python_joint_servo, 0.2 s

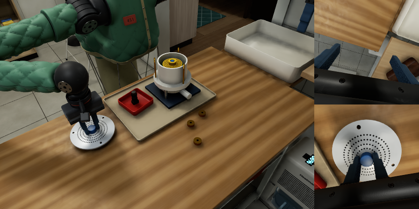R joints -31 91 36 127 -86 93 43, 535 -507 34, 0 1 -100, -9 -100 -1, 27. L joints 119 21 -102 71 116 -98 49, 886 55 321, 0 0 -100, 0 100 0, 110. Torso joints 475. Camera 1071 -658 604, -56 46 -69, 67 75 -5
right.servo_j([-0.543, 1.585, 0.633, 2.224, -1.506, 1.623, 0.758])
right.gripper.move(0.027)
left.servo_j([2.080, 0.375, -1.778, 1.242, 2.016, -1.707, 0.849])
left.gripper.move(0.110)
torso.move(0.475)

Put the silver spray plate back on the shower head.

right.servo_j([-0.487, 1.619, 0.660, 2.219, -1.431, 1.672, 0.777])
right.gripper.move(0.017)
